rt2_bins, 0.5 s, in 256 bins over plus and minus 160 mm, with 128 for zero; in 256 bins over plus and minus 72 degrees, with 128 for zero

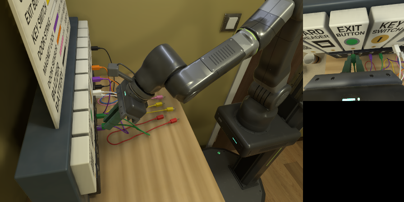R 717 93 198, 62 -5 -79, -8 -100 0, 13. Camera 746 486 643, -26 -69 -68, -96 29 7

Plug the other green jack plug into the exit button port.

0 137 127 128 128 128 128 255
